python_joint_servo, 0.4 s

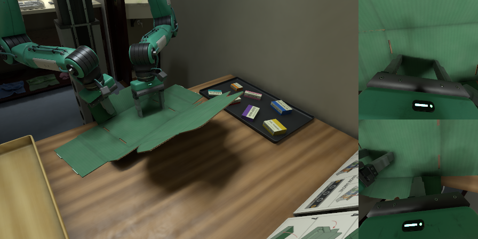R joints -2 5 -22 104 20 -96 11, 402 -75 799, -5 28 -96, 25 -93 -28, 0. L joints 9 13 -45 98 7 -86 46, 450 66 777, 22 0 -98, 0 -100 0, 86. Torso joints 795. Base. Camera 1086 -279 1279, -64 48 -61, 58 81 4
right.servo_j([-0.042, 0.086, -0.388, 1.814, 0.347, -1.667, 0.184])
right.gripper.move(0.000)
left.servo_j([0.151, 0.233, -0.790, 1.714, 0.114, -1.500, 0.803])
left.gripper.move(0.086)
torso.move(0.795)
base.move(0.000, 0.000, 0.000)

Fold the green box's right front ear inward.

right.servo_j([-0.046, 0.086, -0.390, 1.816, 0.344, -1.665, 0.186])
left.servo_j([0.146, 0.231, -0.795, 1.690, 0.115, -1.489, 0.802])
torso.move(0.794)
